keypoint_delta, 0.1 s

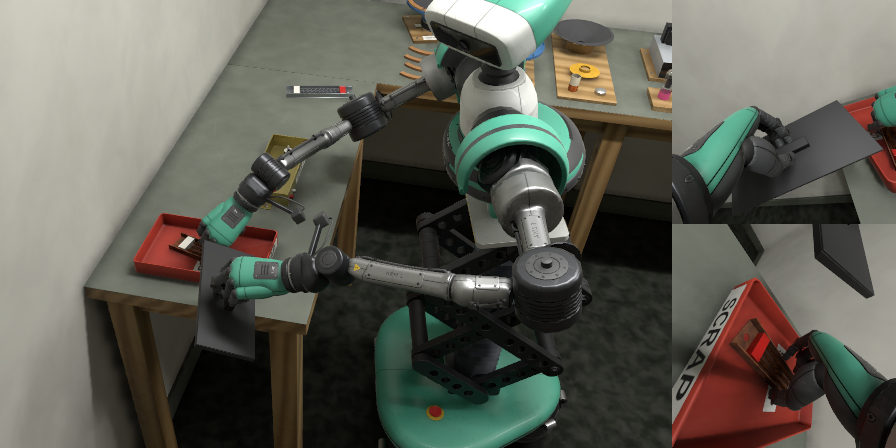R -226 1028 1072, -46 86 22, -44 0 -90, 33, tips 15 13 124, 15 80 125, 6 43 68, -10 40 60, -22 40 54. L -154 908 848, -46 86 22, 89 46 9, 11, tips 16 -33 124, 24 -58 125, 6 -59 125, -10 -43 55, -22 -42 50. Base. Camera 1850, 2 66 75, 100 -3 0

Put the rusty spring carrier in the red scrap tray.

R500481500502499504498499495t500497500i500503500m500500504r500500502l500500501 L500500500491494499510504501t503482494i498510496m500507497r500500500l500500500 B500500500
